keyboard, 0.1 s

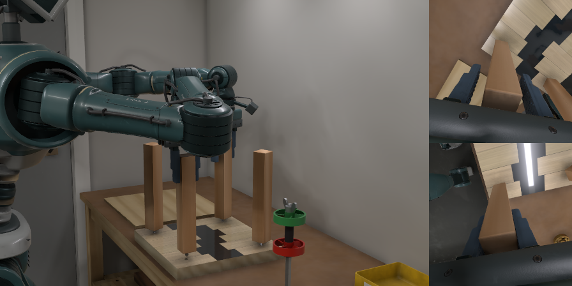R -63 326 1261, 1 100 -1, 89 0 46, 34. L 23 338 1530, 0 100 0, -64 0 -77, 58. Base. Camera 549, 0 20 98, 100 0 0

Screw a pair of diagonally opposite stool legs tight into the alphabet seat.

R> x34 L> q5
